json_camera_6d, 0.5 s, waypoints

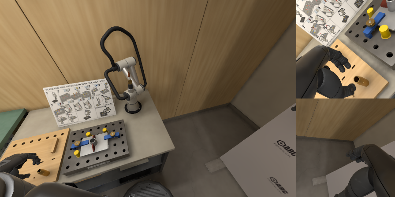R 486 72 321, 0 72 69, 37 -64 67, 96, tips 15 -12 123, 21 106 124, 4 106 125, -13 107 122, -28 104 102. L -540 325 493, 1 72 69, -2 69 -72, 34, tips 15 -22 124, 24 -71 126, 6 -71 125, -10 -40 66, -22 -39 60. Base. Head 12 44. Camera 711, 0 -72 -69
{"right": {"position": [0.486, 0.072, 0.321], "rotation": [-0.928, -0.260, 0.267, 0.372, -0.644, 0.668], "gripper": 0.096, "thumb": [0.015, -0.012, 0.123], "index": [0.021, 0.106, 0.124], "middle": [0.004, 0.106, 0.125], "ring": [-0.013, 0.107, 0.122], "little": [-0.028, 0.104, 0.102]}, "left": {"position": [-0.540, 0.325, 0.493], "rotation": [1.000, 0.011, -0.020, -0.022, 0.695, -0.719], "gripper": 0.034, "thumb": [0.015, -0.022, 0.124], "index": [0.024, -0.071, 0.126], "middle": [0.006, -0.071, 0.125], "ring": [-0.010, -0.040, 0.066], "little": [-0.022, -0.039, 0.060]}, "base": [0.000, 0.000, 0.000], "head": [0.209, 0.767]}

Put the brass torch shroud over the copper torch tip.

{"right": {"position": [0.487, 0.072, 0.322], "rotation": [-0.928, -0.259, 0.267, 0.372, -0.643, 0.669], "gripper": 0.096, "thumb": [0.015, -0.012, 0.123], "index": [0.021, 0.106, 0.124], "middle": [0.004, 0.106, 0.125], "ring": [-0.013, 0.107, 0.122], "little": [-0.028, 0.104, 0.102]}, "left": {"position": [-0.538, 0.379, 0.546], "rotation": [1.000, 0.020, -0.015, -0.024, 0.693, -0.720], "gripper": 0.034, "thumb": [0.015, -0.022, 0.124], "index": [0.024, -0.071, 0.126], "middle": [0.006, -0.071, 0.125], "ring": [-0.010, -0.040, 0.066], "little": [-0.021, -0.039, 0.060]}, "base": [0.000, 0.000, 0.000], "head": [0.209, 0.767]}
